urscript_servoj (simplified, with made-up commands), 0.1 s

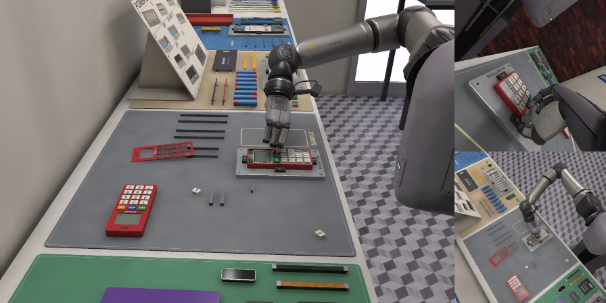R joints 114 89 54 120 131 63 90, 343 -191 23, 10 19 -98, -23 96 16, 6, tips 14 26 90, 15 53 92, 6 36 58, -8 34 52. Torso joints 725. Base. Camera 199 576 473, 27 -82 -50, -95 -31 -1
servoj([1.9818, 1.5584, 0.9385, 2.0974, 2.2847, 1.0981, 1.5632])
rq_move(235)
set_thumb([0.014, 0.026, 0.090])
set_index([0.015, 0.053, 0.092])
set_middle([0.006, 0.036, 0.058])
set_ring([-0.008, 0.034, 0.052])
set_torso([0.725])
set_base([0.000, 0.000, 0.0000])

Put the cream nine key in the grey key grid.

servoj([1.9846, 1.5580, 0.9408, 2.0970, 2.2861, 1.1015, 1.5662])
set_index([0.015, 0.053, 0.093])
set_middle([0.006, 0.036, 0.059])
